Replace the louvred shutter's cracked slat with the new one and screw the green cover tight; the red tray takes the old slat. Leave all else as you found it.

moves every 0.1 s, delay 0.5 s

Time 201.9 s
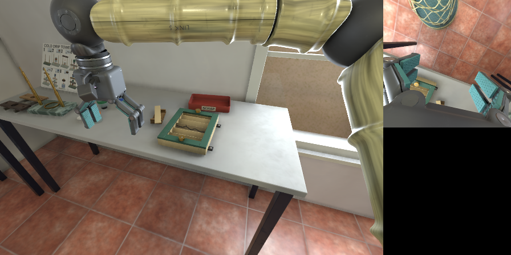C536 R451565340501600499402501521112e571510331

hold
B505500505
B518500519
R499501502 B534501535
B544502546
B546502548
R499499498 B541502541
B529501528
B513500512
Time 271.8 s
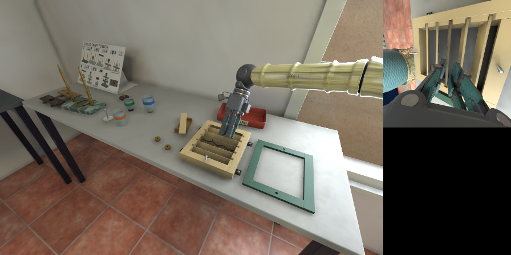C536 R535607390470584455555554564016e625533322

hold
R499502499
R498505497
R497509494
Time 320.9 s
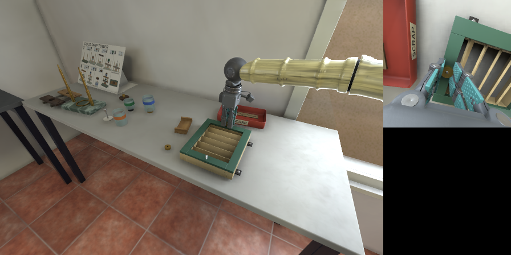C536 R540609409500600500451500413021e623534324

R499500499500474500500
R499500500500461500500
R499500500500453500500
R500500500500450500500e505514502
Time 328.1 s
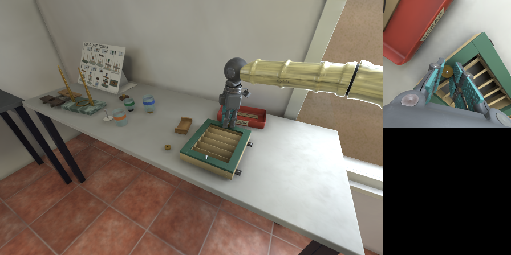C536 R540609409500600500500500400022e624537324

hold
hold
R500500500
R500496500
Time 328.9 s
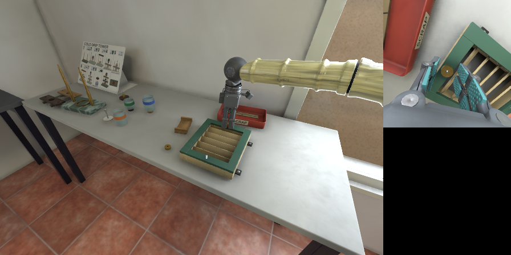C536 R540608409500600500479500402043e624536324

R481491492500467500500
R475497490500457500500e493508508
R472498489500451500500e492511510
R471499488501448500500e491510510
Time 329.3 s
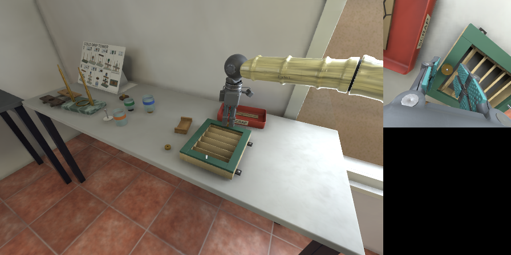C536 R540605409500600500481500402043e624535324

R470500488501448500500e489508510
R471500488500448499500e488510511
R471500488500448499500
R471501489500448500500
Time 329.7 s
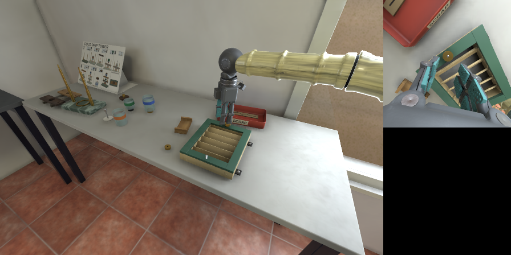C536 R533600406500600500526500403045e622535325

R471500488500448500500
R470502488500448500500e485513512
R470502488500448500500e485514512
R471503488500448500500e484512511
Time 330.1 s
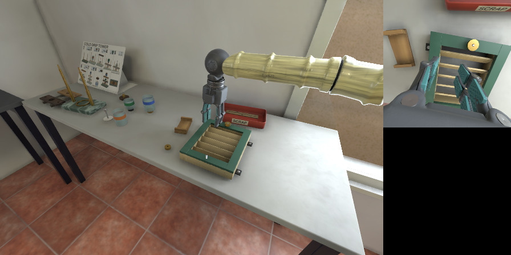C536 R519600400501600500591500458045e616540331

R471503488500448500500e483511511
R471503488500448500500e482511511
R471504488500448500500e481511511
R470504488500448500500e480513511
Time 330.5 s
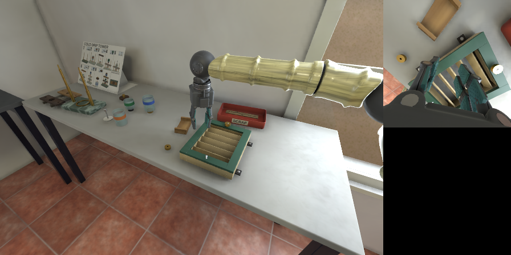C536 R506601395500600500594500535045e609545336

R470504488500448499500
R472505489500450499500
R473505489500452500500
R479504491500462501500
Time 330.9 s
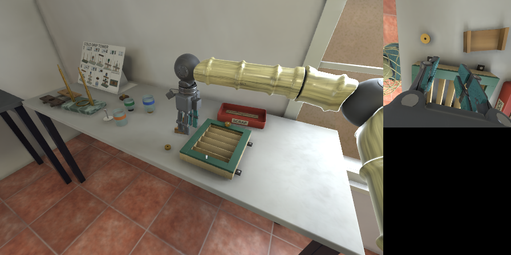C536 R495602391500600500550500586045e604548339

R486503494500475500500e492509504
R493501497500487500500
R497501499500495500500
hold
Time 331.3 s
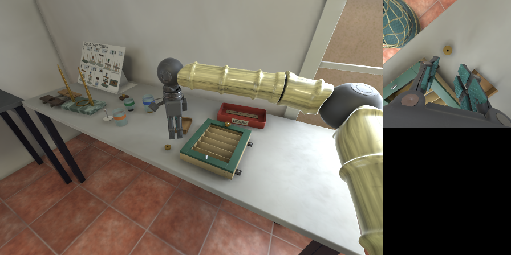C536 R482604386501600500475500597045e595552344

hold
hold
hold
R500505500
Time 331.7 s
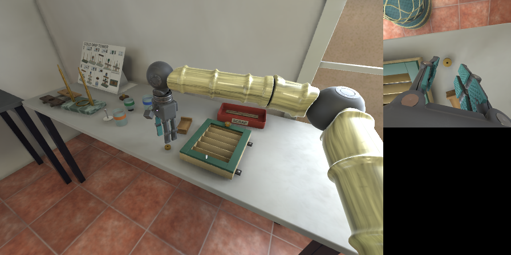C536 R475605383500600500438500578046e589555346

R500513499
R500522499
R499526499
R499524498
R499518499
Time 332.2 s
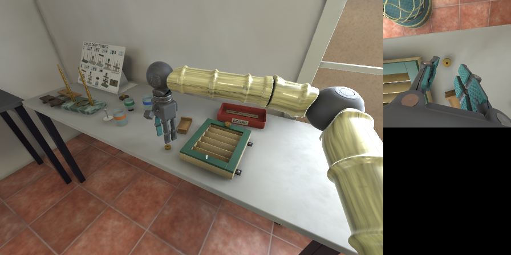C536 R475605383500600500437500578046e589555346

R500511500
R500507500
hold
hold
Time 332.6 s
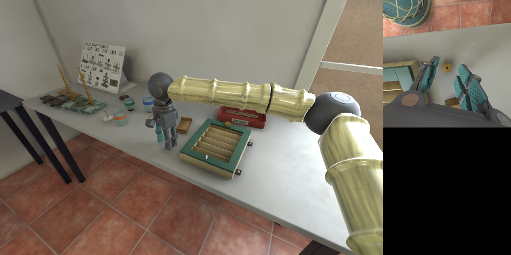C536 R475615382500600500438500578046e590559346

hold
R500500500500500500468
hold
hold
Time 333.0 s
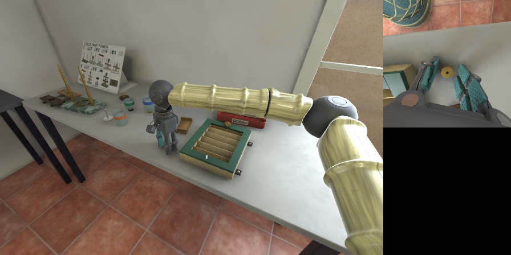C536 R475620382500600500438500578046e590562347

hold
hold
hold
R500496499
R500488499
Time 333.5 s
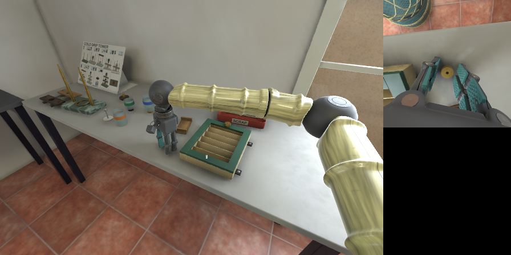C536 R475620382500600500438500578032e590562347

R501477499500499500500
R502465499500496500500e502485497
R508460495500487500500e508485495
R517466489500474500500e516489493
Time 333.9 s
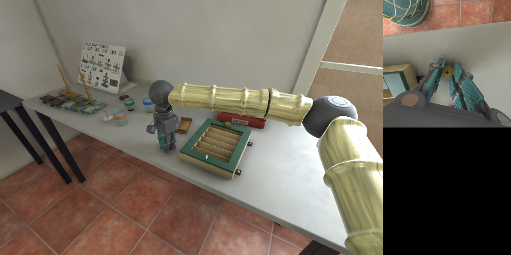C536 R475620382500600500438500578021e590562347

R525473485500462500500e525495491
R531479482500454499500e529501490
R534483480500449499500e533504488
R535486479500448499500e533505487
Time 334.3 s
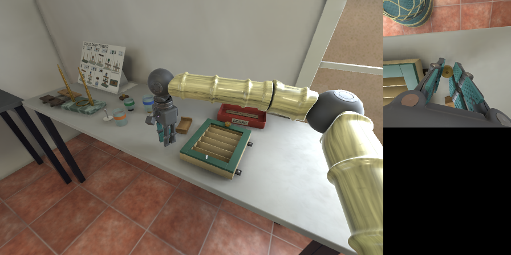C536 R476608382500600500434500575021e591558346

R535489479500448499500e532508487
R534492479500447499500e530511487
R534495480499448499500e530512486
R533497481499450499500e528513486
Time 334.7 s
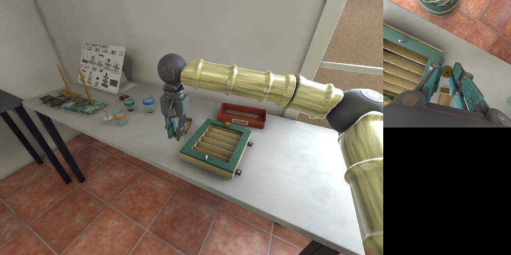C536 R487597375500600500403499524021e601555342

R527499483500458499500e525506486
R518500488500471499500e518492487
R510501493500484499500e511486490
hold
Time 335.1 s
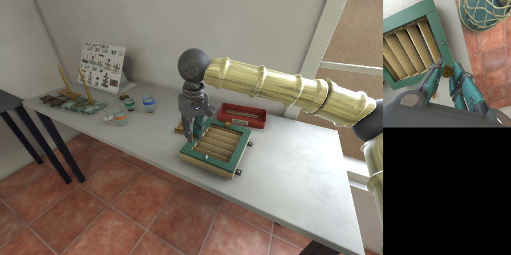C536 R502592366499600501414500448021e615559336

R501500500500499500500
hold
hold
R500504500
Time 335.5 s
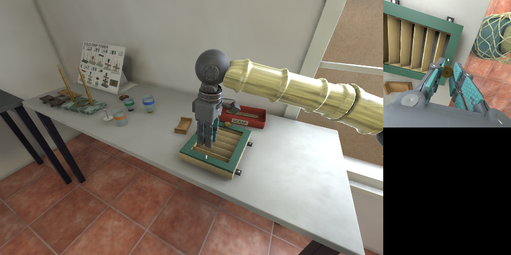C536 R513592360500600500453500412021e626560330

R499509500
R499516499
R499522498
R499523498
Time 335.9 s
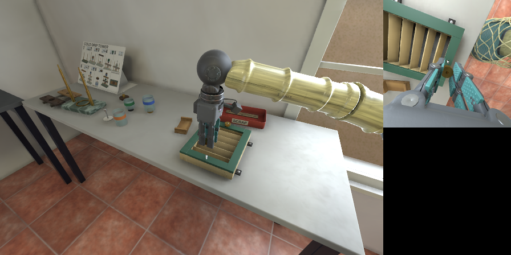C536 R513592360500600500455500410021e627558329

R499520499
R499515500
R500509500
R500505500
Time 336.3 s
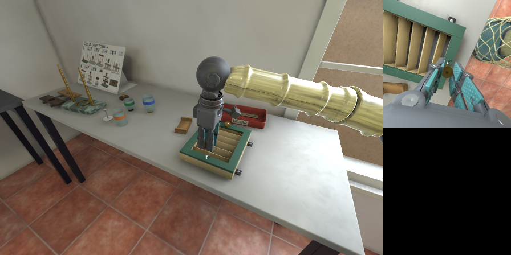C536 R513598359500600500455500411021e628561329

R500503499
R500502499
hold
R500500500
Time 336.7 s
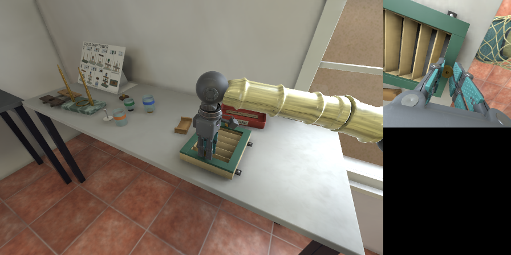C536 R513605359500600500455500411021e628564329

hold
hold
hold
R500501500
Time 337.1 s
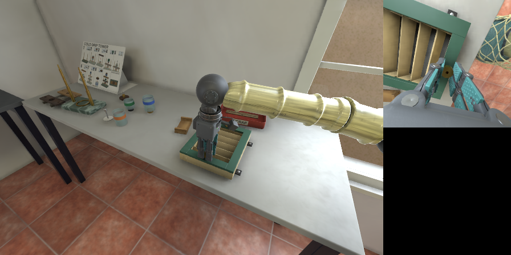C536 R513606359500600500455500411021e629565329

R500503500
R500505500
R500505499e499506501
R500503499500503500500
R500501500500510500500
R500501500500526500500
R500501500499541500500e500493499
R500501500499549500500
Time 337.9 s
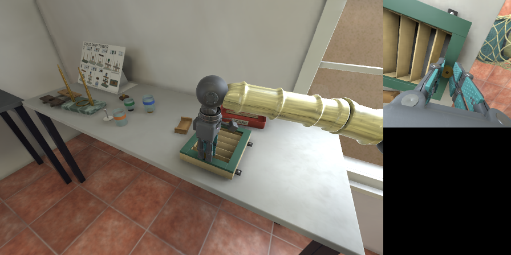C536 R513608359500600500455500411021e629567329

R501501500500551500500e502492498
R501501500500552500500
R501501500499552501500
R501501500500552501500e500492498
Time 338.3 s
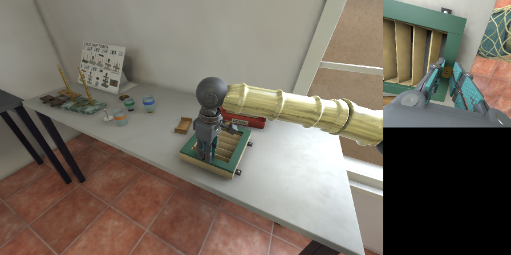C536 R513608359500600500439500421021e629566329

R500501500500552501500
R500500500500552501500
R501500500500552501500e501491497
R501500500500552501500
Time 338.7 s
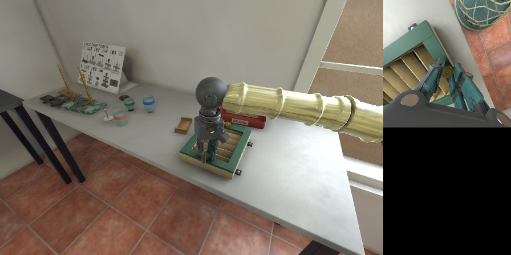C536 R513608359500600500400500492021e629560328

R501500500500552501500
R501500500500552501500e500489497
R501500500500551501500
R501500500500551501500
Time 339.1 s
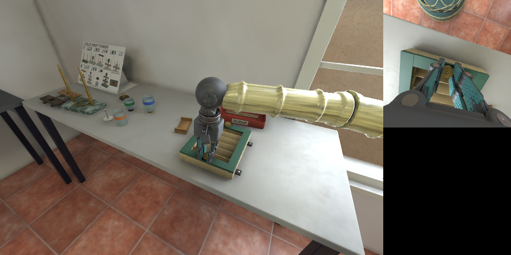C536 R513608359500600500423500564021e629556327

R501500500500552500500e499488497
R501500500500552500500
R501500500500552500500
R501500501500552500500e499487497
